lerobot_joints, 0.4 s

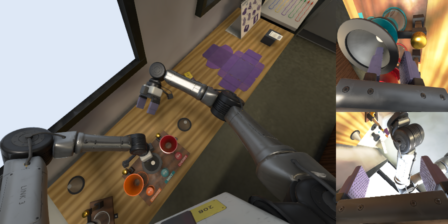R joints 50 17 -57 74 116 -96 -47, 464 -2 414, -69 62 -38, -69 -40 60, 94. L joints 73 20 -128 111 71 -53 -163, 284 70 222, -24 -4 -97, 96 16 -25, 32. Torso joints 639. Base. Head -20 69. Camera 212 -19 962, 34 -12 -93, -34 -94 0
{"right_j1.pos": 50.1, "right_j2.pos": 16.8, "right_j3.pos": -57.1, "right_j4.pos": 73.6, "right_j5.pos": 116.1, "right_j6.pos": -95.5, "right_j7.pos": -46.8, "right_grip.pos": 100, "left_j1.pos": 73.4, "left_j2.pos": 20.2, "left_j3.pos": -128.0, "left_j4.pos": 111.2, "left_j5.pos": 70.6, "left_j6.pos": -52.9, "left_j7.pos": -162.8, "left_grip.pos": 34, "t1.pos": 639.3, "forward.pos": 0.0, "left.pos": 0.0, "turn_left.pos": 0.0, "pan.pos": -20.0, "tilt.pos": 68.8}

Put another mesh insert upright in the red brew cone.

{"right_j1.pos": 49.6, "right_j2.pos": 17.7, "right_j3.pos": -57.4, "right_j4.pos": 74.4, "right_j5.pos": 115.2, "right_j6.pos": -94.9, "right_j7.pos": -46.3, "right_grip.pos": 100, "left_j1.pos": 74.5, "left_j2.pos": 20.6, "left_j3.pos": -127.6, "left_j4.pos": 112.2, "left_j5.pos": 71.5, "left_j6.pos": -53.3, "left_j7.pos": -162.9, "left_grip.pos": 34, "t1.pos": 639.4, "forward.pos": 0.0, "left.pos": 0.1, "turn_left.pos": 0.0, "pan.pos": -19.9, "tilt.pos": 68.8}
